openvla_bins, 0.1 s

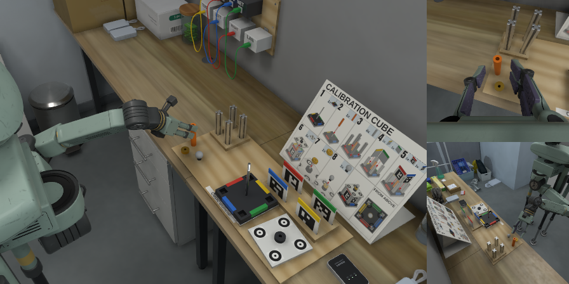R -95 -48 1328, 49 11 87, 75 46 -48, 50. Base. Camera 985, 1 -73 -68

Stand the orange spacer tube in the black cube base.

129 129 131 128 128 128 106 128 128 128
